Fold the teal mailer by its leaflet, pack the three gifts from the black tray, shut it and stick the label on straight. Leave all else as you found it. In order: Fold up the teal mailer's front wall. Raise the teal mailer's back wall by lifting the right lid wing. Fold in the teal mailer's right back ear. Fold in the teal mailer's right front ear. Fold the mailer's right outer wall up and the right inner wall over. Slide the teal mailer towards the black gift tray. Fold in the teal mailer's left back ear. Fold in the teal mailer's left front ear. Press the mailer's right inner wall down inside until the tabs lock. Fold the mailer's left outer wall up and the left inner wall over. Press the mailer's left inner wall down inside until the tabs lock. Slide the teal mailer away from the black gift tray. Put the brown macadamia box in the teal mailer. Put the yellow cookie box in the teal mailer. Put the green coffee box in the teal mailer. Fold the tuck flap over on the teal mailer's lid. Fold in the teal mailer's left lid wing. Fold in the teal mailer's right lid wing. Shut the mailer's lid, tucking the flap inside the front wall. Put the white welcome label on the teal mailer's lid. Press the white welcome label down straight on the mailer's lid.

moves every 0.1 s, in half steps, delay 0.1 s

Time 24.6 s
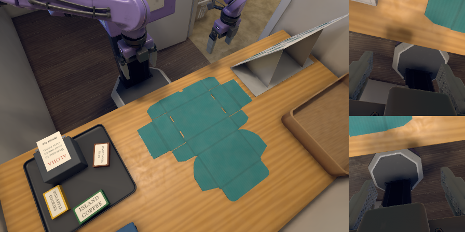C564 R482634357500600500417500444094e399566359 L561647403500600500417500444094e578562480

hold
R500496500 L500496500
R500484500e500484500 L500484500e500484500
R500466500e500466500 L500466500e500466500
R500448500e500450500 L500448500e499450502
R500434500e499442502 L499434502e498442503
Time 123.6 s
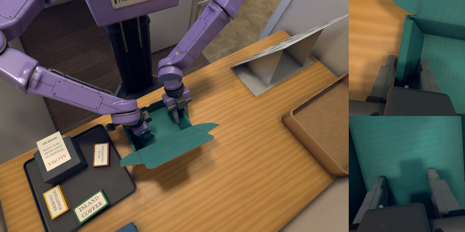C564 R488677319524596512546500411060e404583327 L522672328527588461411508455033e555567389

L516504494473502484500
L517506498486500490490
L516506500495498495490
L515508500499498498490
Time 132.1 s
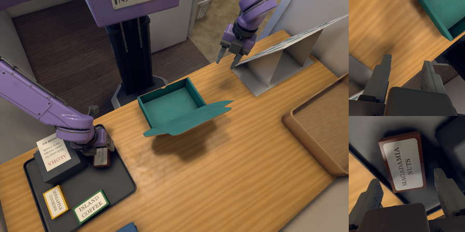C564 R448671295500600500401500488076e391566334 L558630365492600496408495539044e595559443

hold
R500508500498500499497
hold
R499500502500500500497
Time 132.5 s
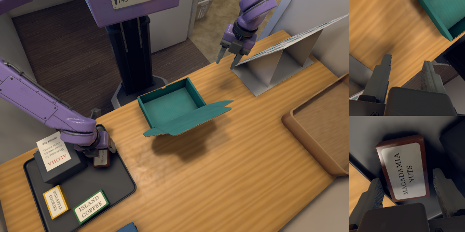C564 R448675295500600500401500488073e393568332 L558630365492600496408495539044e595559443

hold
R500500500500500500497
hold
R500500500500500500497
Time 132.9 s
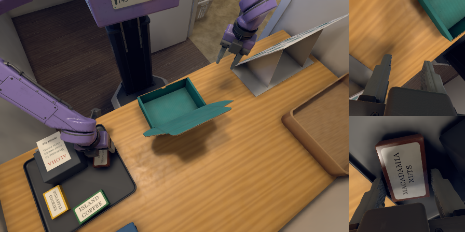C564 R448675295500600500401500488067e393568332 L558630365492600496408495539044e595559443

hold
R500500500500500500497
hold
R500500500500500500497
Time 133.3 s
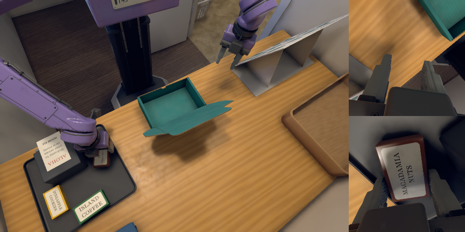C564 R448675295500600500401500488061e393568332 L558630365492600496408495539044e595559443

Re496504501
R500498500500500500497
hold
R500500500500500500497
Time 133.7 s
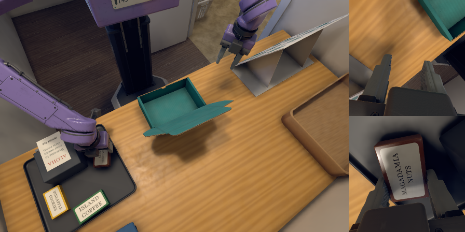C564 R448675295500600500401500488055e393569332 L558630365492600496408495539044e595559443

hold
R499496502
R499474502
R500444500
R500402500e471462523
